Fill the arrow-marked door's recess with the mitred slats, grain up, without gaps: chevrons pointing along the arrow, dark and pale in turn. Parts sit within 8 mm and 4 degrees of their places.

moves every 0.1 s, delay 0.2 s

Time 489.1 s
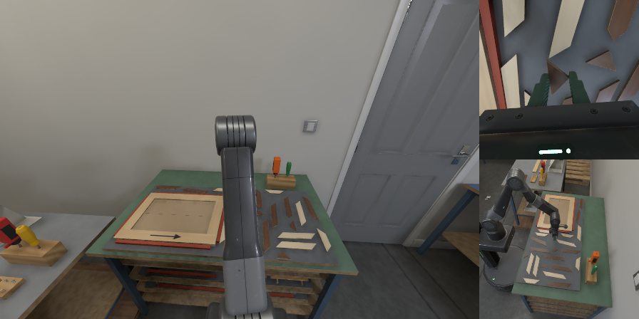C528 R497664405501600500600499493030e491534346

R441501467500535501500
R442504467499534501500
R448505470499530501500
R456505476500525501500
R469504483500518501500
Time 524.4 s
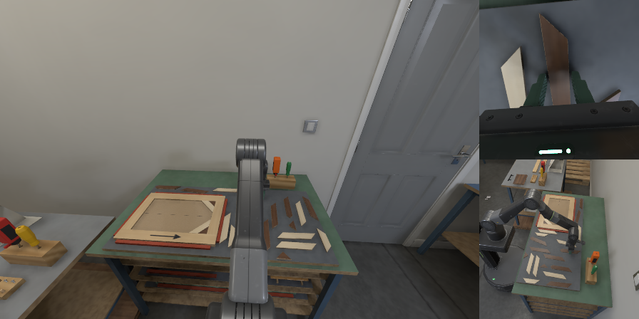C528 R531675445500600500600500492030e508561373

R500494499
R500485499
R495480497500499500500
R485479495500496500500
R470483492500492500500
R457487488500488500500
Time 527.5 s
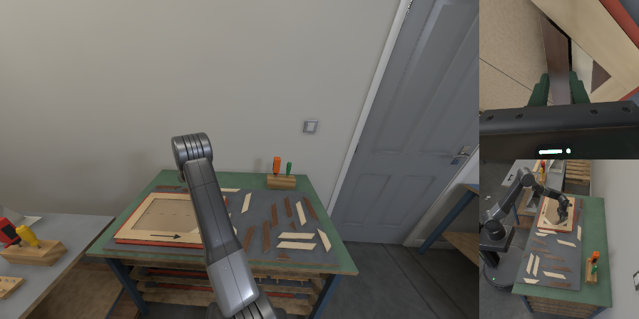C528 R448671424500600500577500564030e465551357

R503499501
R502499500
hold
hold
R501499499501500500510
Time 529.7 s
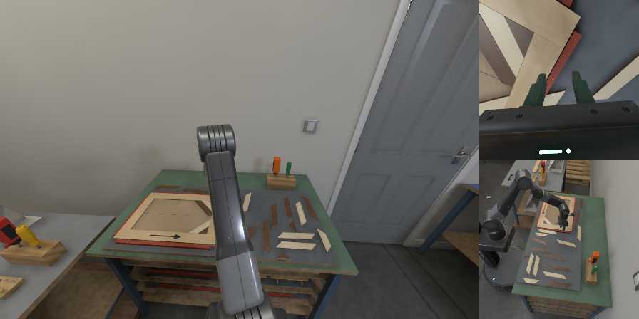C528 R486665426499600500590501543039e486544357

R564499501500512500500
R564499501500512500500
R564500501500512499500
R564500501500512499500
R564499501500512499500
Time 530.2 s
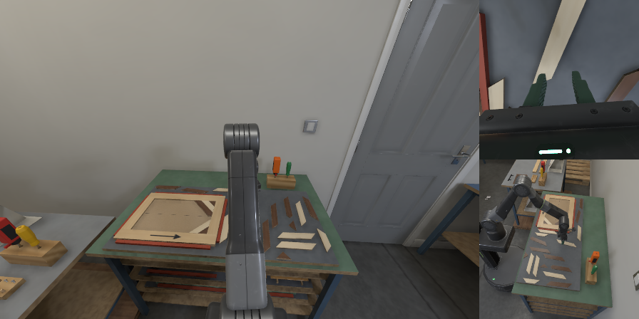C528 R521665426499600500598501522039e503544359

R564499501501512499500
R563501501501512500500
R562504501500512500500
R555505501500511499500
R546505500500509499500
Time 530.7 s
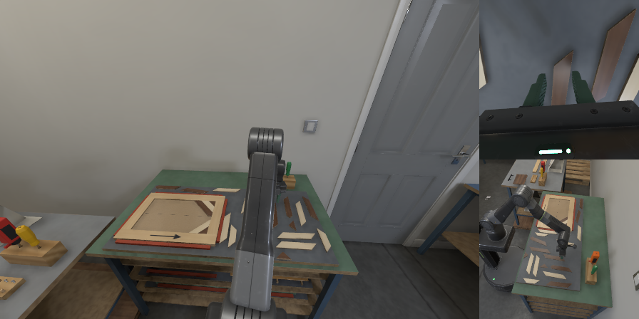C528 R558666427499600500600501497039e521550362

R532503500500506499500
R520502500500504500500
R508501500
hold
hold
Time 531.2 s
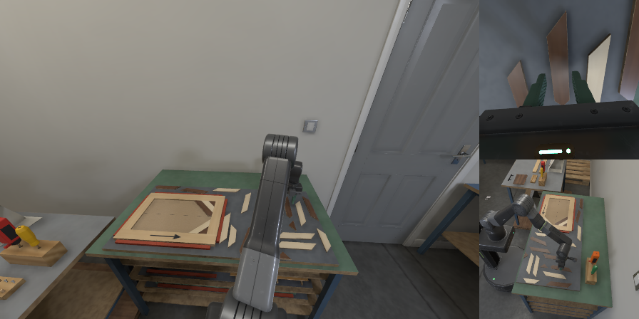C528 R571668427499600500599501488039e530555364

hold
hold
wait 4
R499507500
R499514500500501499500
R499515500
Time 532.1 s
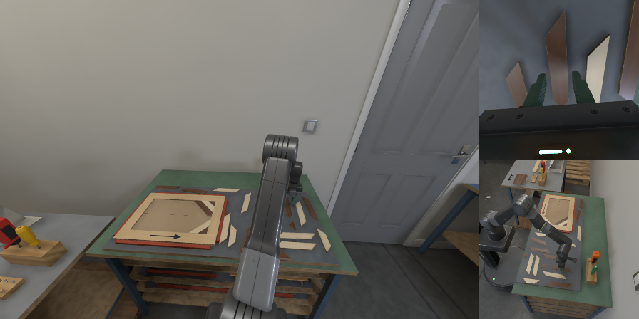C528 R571669427500600500599500488039e530555364

R499510499
R499507499
R499504499
hold
hold
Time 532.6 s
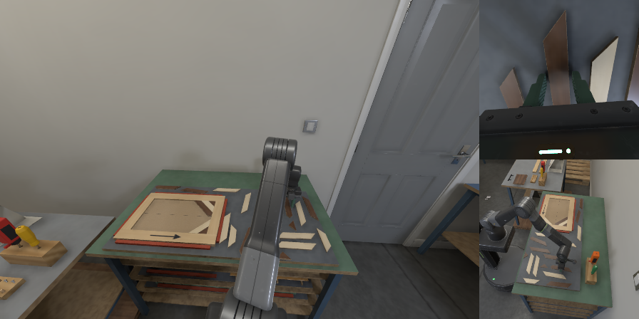C528 R570675427500600500599500488039e531558366

hold
R499499500501500500461
hold
R500499499500500500500
hold
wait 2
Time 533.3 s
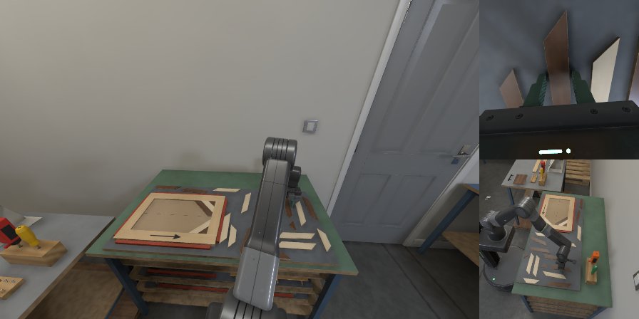C528 R570675427500600500599500488031e531558366

R499494499
R499485499
R494479498500497500500
R484479495500492500500
R471483492500486500500
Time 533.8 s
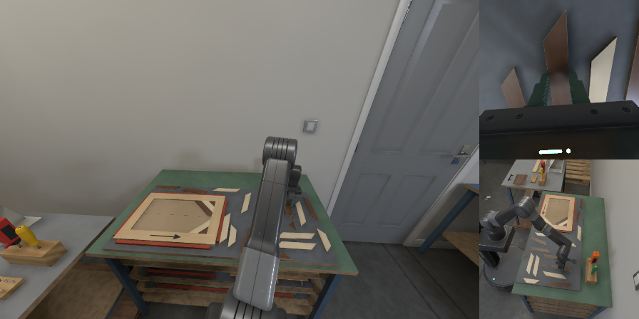C528 R570670427500600500599500489030e530555364

R458487489500479500500
R449492486500474500500
R443496484500471500500
R440499484499469500500
R439499484499468500500
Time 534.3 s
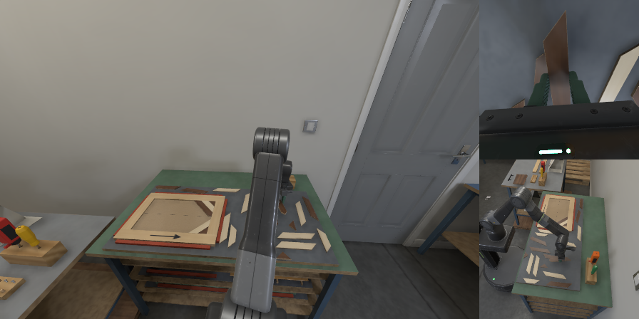C528 R547664421500600500596499529030e517545358

R440500484500469501500
R441499484500469501500
R441499484500469501500
R440499483500469500500
R440499483500469500500
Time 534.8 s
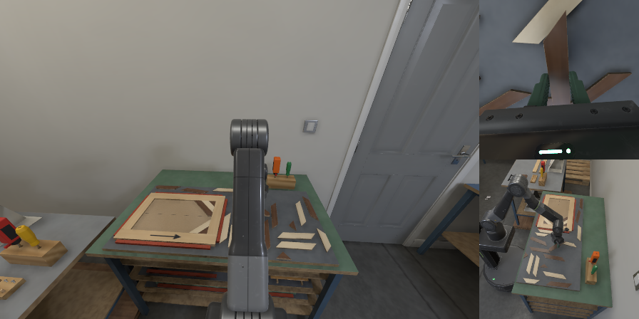C528 R515664414500600500563500578030e500538352

R440500484500469501500
R441499484500469501500
R441499484500469501500
R440499484500469500500
R440500484500469500500
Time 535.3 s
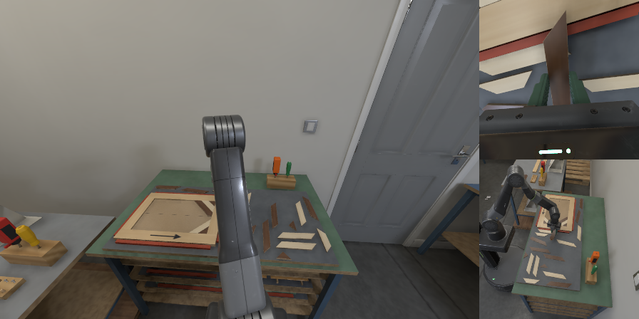C528 R486664407500600500515500599030e483535346

R441501484500469501500
R441502484499469501500
R445504485499472501500
R452505487500475501500
R464504489500481501500
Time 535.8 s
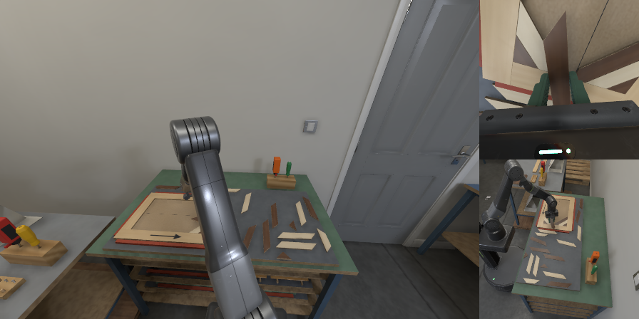C528 R453665399501600500458501591030e467537341

R476503492500487501500
R488502496500493501500
R496500499
hold
hold
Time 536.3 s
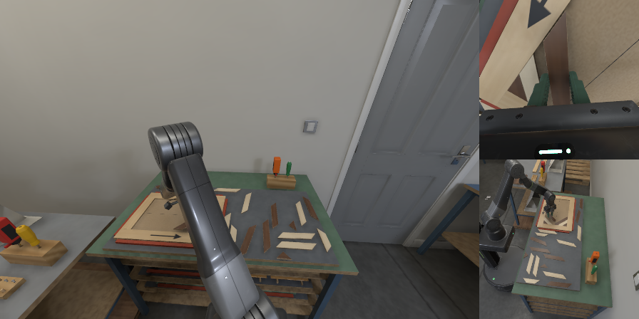C528 R439668396500600500436500577030e461539339

R501499499
hold
hold
R502499499
R503499499
R502499499
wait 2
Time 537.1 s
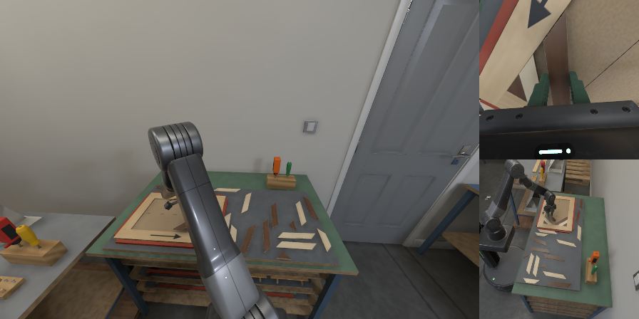C528 R439667396500600500436500577030e461539339

R501503500
R501507500
R501509500
R502508499
R503504497
R505500496
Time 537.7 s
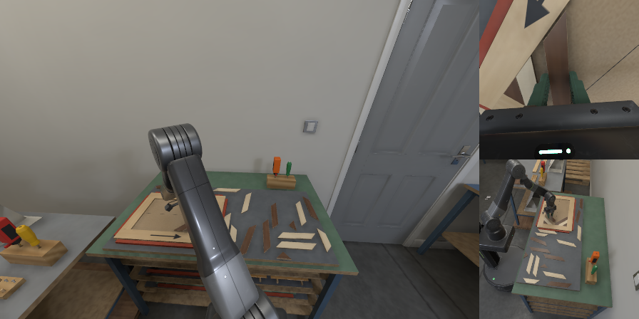C528 R439671396500600500436500577030e460541341

R510498496
R514499497
R515500497500499499500
R512499497
R508499497
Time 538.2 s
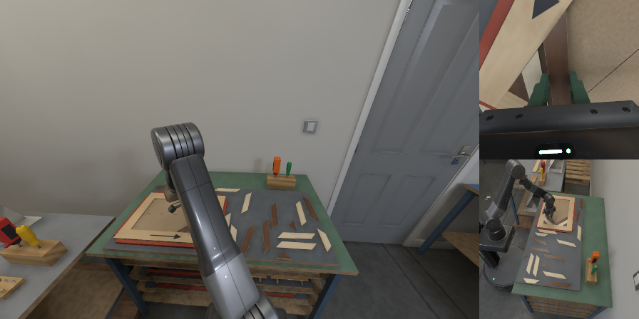C528 R444671395500600500436500577030e462539341

R505499498
R503499498
hold
R502499498500500500500
hold
R501499498500500500510
